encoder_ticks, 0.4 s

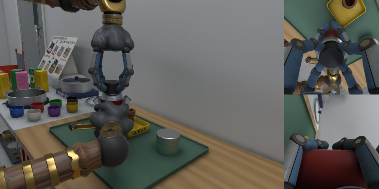R joints 70 18 -82 93 105 -65 -41, 634 0 113, 20 98 0, 68 -14 72, 24, tips 0 -23 171, 17 -1 170, -2 21 171, -16 1 171. L joints 19 85 -92 100 85 -89 -69, 624 -56 214, -1 -1 -100, 86 50 -1, 51, tips 0 35 178, 35 0 177, 1 -36 178, -35 -1 178. Torso joints 418. Camera 490 -713 370, 33 91 -27, 94 -33 4
2845,2249,1112,3102,3245,1308,1584,24,0,-23,171,17,-1,170,-2,21,171,-16,1,171,2266,3019,1005,3187,3019,1039,1266,51,0,35,178,35,0,177,1,-36,178,-35,-1,178,418

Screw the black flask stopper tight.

2843,2249,1113,3099,3246,1308,1581,8,-3,-7,162,-4,17,158,18,3,161,0,-18,162,2265,3029,996,3189,3024,1048,767,36,0,10,165,0,0,157,0,1,157,0,0,157,420
